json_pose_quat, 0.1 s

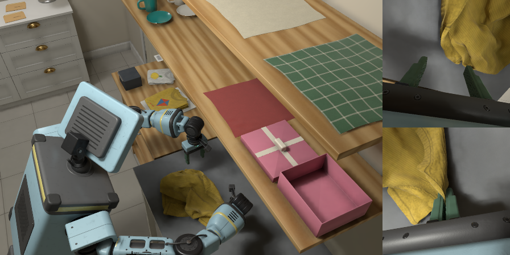R 644 -201 33, 1 43 -90, 100 -1 1, 3. L 621 90 108, -1 -1 -100, -100 -9 1, 70. Base. Camera 157 -948 1449, 28 65 -71, 91 -42 -2
{"right": {"position": [0.644, -0.201, 0.033], "rotation": [0.152, -0.694, -0.686, -0.158], "gripper": 0.003}, "left": {"position": [0.621, 0.090, 0.108], "rotation": [0.005, 0.739, -0.673, 0.000], "gripper": 0.070}, "base": [0.000, 0.000, 0.000]}

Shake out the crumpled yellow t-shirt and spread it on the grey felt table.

{"right": {"gripper": 0.000}, "left": {"position": [0.623, 0.093, 0.100], "rotation": [0.007, 0.779, -0.627, 0.001], "gripper": 0.065}}
